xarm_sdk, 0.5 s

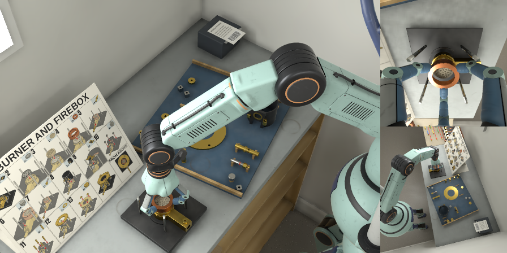R 424 422 76, 0 0 -100, -87 50 0, 54, tips 0 -35 140, 30 17 138, -30 18 138. Base. Camera -48 901 1229, 39 -49 -78, -79 -61 0
arm.set_servo_cartesian([423.9, 422.3, 76.1, -179.9, 0.3, -119.8])
arm.set_gripper_position(322)
arm.move_thumb(0.0, -34.8, 139.8)
arm.move_index(30.5, 17.4, 138.4)
arm.move_middle(-30.0, 17.9, 138.0)
base.move(0.0, 0.0, 0.0)

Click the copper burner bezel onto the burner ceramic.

arm.set_servo_cartesian([424.6, 421.0, 69.4, -179.2, -0.6, -119.8])
arm.set_gripper_position(234)
arm.move_thumb(0.0, -21.6, 134.4)
arm.move_index(15.5, 8.1, 132.4)
arm.move_middle(-15.2, 8.6, 131.7)
